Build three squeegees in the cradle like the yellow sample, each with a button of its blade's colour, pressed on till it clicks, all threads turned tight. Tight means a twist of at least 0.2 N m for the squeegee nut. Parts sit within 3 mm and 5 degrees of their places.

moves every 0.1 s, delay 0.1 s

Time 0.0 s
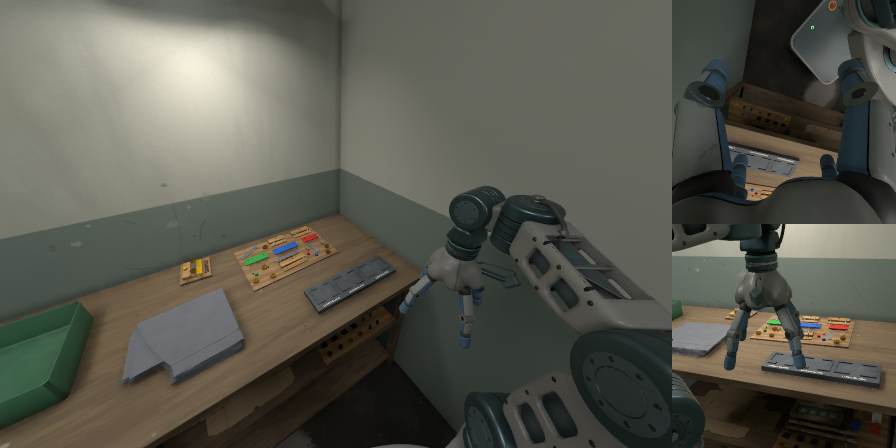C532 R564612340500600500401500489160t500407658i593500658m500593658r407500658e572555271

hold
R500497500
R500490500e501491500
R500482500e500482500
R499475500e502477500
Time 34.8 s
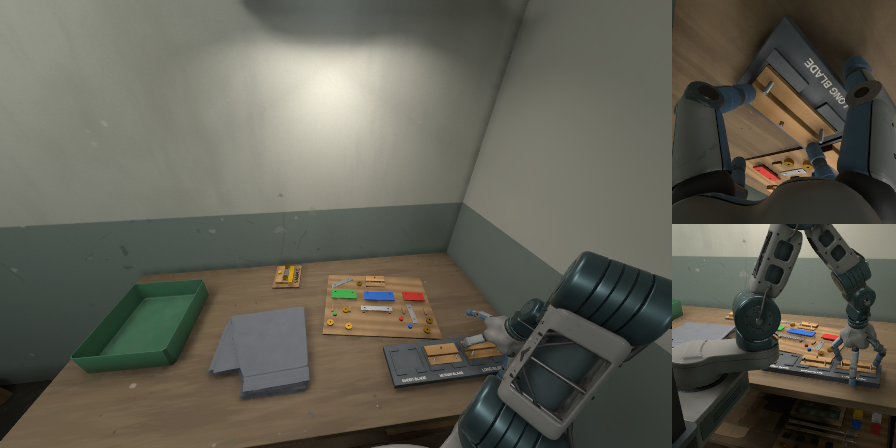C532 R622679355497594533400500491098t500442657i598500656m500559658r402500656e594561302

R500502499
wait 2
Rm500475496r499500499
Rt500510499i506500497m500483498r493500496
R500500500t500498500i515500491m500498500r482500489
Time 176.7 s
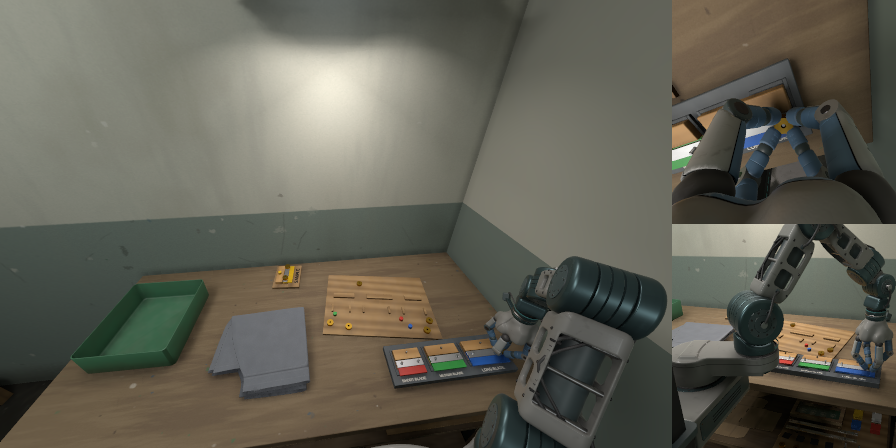C532 R633679351500600500534500406017t500482655i517500656m500518656r481500656e599567307

hold
R500499500500502500500
hold
hold
hold
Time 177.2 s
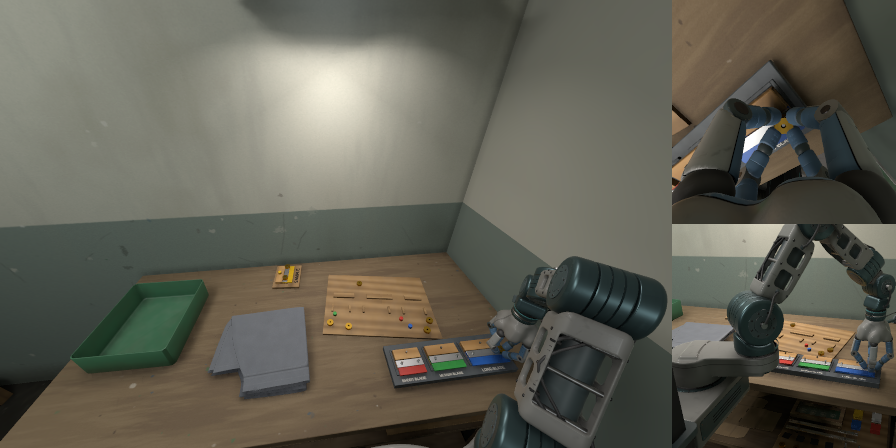C532 R633679351500600500523500403017t500482655i517500656m500518656r481500656e599567308

R500499500500498500500t500512494i479500488m500478487r521500488
R500499500500496500500t500504498i493500496m500492496r507500496
R500499500500489500500t500499500i501500500m500501500r499500500
R500499500500479500500t500497500i503500500m500503500r497500500
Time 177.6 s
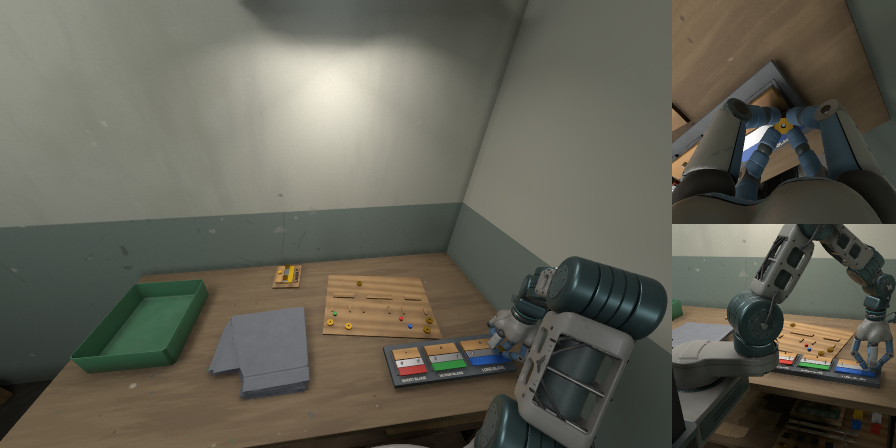C532 R633679351500600500527500404018t500481656i518500656m500518656r480500656e599567308

R500499500500467500500t500496500i504500500m500504500r496500500
R499499500500457500500
R499500500500452500500
R500500500500450500500i503500500m500503500
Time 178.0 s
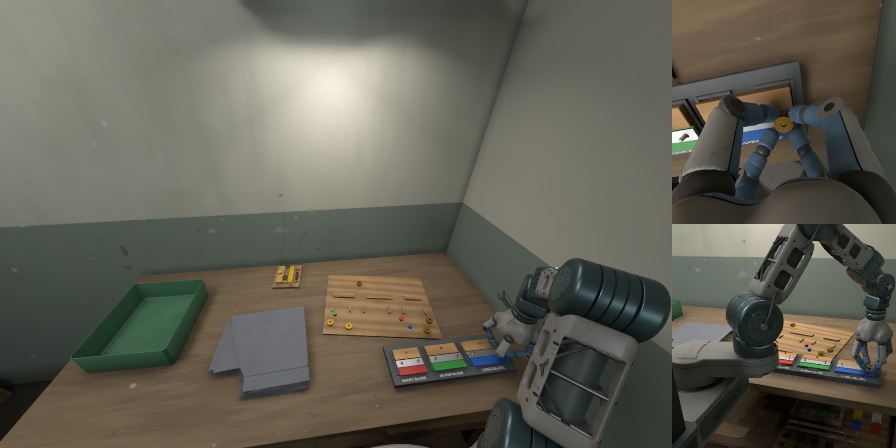C532 R633678351500600500572500430026t500477656i522500656m500522657r477500656e599567307

R500500500500450500500t500498501i503500501r498500501
R500500500500451500500i503500501m500503501
R500500500500451500500t500497501r498500501e503504494
R500500500500454500500t500498501i502500501
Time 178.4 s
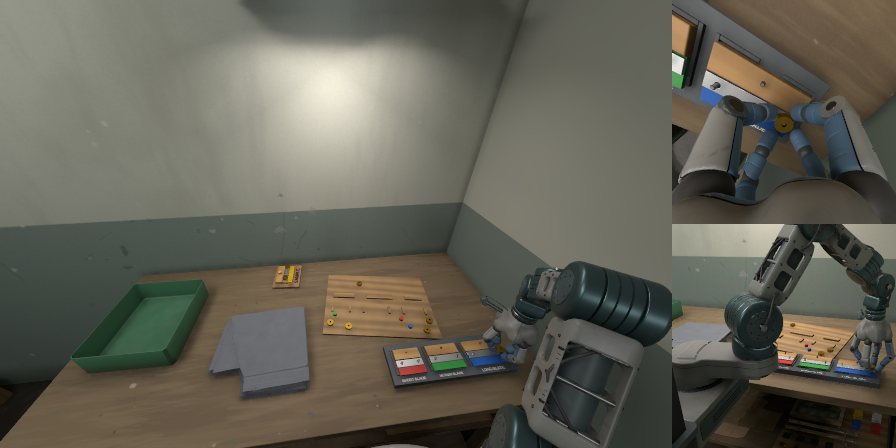C532 R633678351500600500600500496031t500475657i525500657m500525657r475500657e600568306

R500500499500470501500
Ri501500500m500501500r499500500
hold
hold
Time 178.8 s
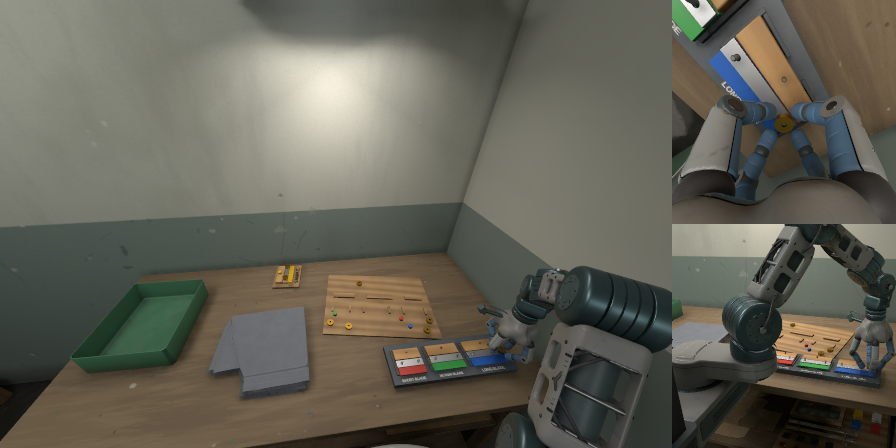C532 R633678351500600500595500531034t500474658i526500657m500526657r474500657e601569304

Rt500505500i495500500m500495500r504500500
hold
R500500500500501500500t500505500i495500500m500495500r504500500
R500500500500503499500t500505500i495500500m500495500r505500500
R500500500500505499500t500505500i495500500m500495500
